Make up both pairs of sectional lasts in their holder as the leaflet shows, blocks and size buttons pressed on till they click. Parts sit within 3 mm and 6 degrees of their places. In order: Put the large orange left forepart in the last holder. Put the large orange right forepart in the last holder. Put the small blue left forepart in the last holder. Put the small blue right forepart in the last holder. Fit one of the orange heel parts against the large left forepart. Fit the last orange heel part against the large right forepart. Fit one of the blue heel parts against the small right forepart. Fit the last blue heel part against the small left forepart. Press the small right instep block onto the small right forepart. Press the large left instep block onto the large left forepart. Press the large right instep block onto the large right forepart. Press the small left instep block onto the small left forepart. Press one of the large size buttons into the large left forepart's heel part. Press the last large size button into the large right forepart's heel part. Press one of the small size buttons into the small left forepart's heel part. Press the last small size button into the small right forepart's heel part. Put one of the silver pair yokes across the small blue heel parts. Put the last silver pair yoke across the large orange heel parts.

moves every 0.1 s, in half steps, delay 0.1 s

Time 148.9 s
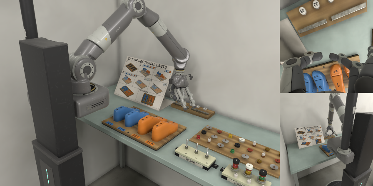C523 R558656590499600500531500405015t500477657i530624657m500516659r470624658e489523564

R536504525500570500500t500501501i500501500m500503501r500502498
R538506527500568500500m500503501
R538506527501568498500t500500501r500503497
R536510525501568498500r500503497
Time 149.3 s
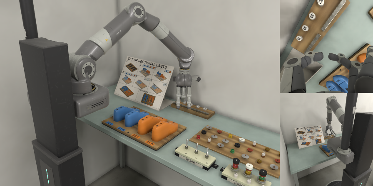C523 R567657596499600500478500403015t500479658i530624657m500517659r470623659e490532571

R536514525498568499500
R533520523498554499500
R526528519501532498500
R518528510501514498500
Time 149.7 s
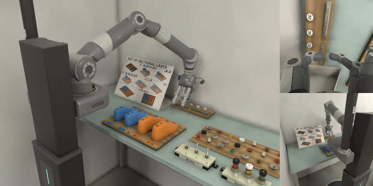C523 R574661601499600499437499422015t500479658i530624657m500518660r470622659e493543577

R509522502
R502514501
hold
hold
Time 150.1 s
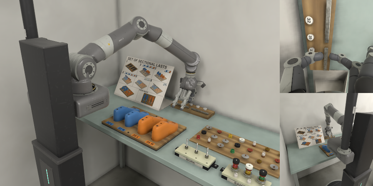C523 R576665602500600500434500425015t500479658i530624657m500518660r470622659e494546577

hold
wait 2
R498502499
R500508497
R500520497
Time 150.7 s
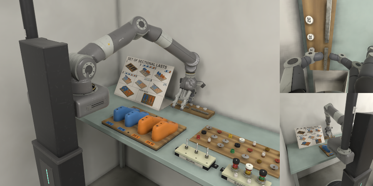C523 R576665602500600500434500424015t500479658i530624657m500518660r470622659e494546577

R500528500
R500526500
R500520500
R500512500
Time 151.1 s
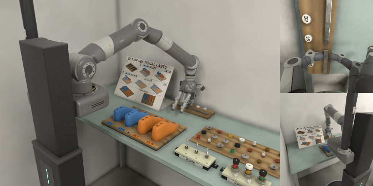C523 R576671602500600500434500424015t500479658i530624657m500518660r470622659e495550578

hold
hold
Rt500505500m500496500r500502498
Rm500495500
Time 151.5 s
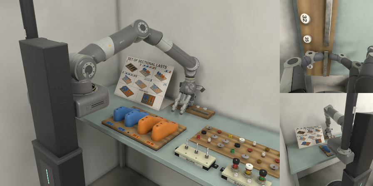C523 R576672602500600500434500424014t500480658i530624657m500518660r470622659e495550578

Rt500505500
Rt500504500m500495500r500503497
Rt500499500m500495500
Rt500500499i500499501m500498499r500503497
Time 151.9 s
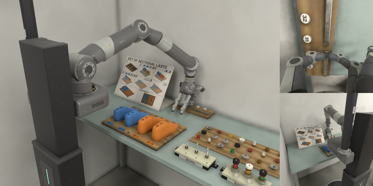C523 R576672602500600500434500424006t500484659i530624657m500513661r470621660e495550578

Rt500502497i500495505m500495496r500501499
Rt500505497i500493506m500494496r500496503
Ri500493506r500493505
Rt500506497i500492506m500493496r500493505
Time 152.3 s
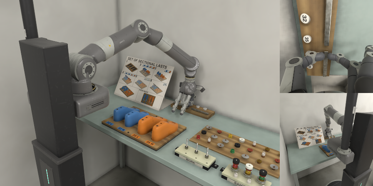C523 R576672602500600500434500424006t500483658i530618662m500513660r470614666e495550578

Ri500492506r500496503
Ri500492506
Ri500492505m500492496r500501499
hold
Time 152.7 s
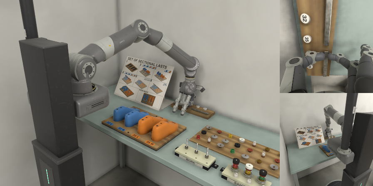C523 R576672602500600500434500424006t500483658i530609669m500513660r470608670e495550578

R497500497
R495500496i500494503
R494500492
R491500489t500505497i500494503r500504497
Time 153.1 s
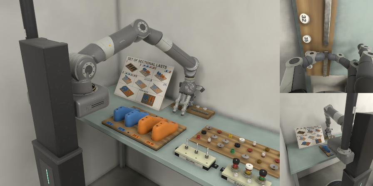C523 R575672601500600500434500424006t500483658i530602673m500513660r470603673e495549578

R486500486i500495503
R485500484
R484500481
R483500480
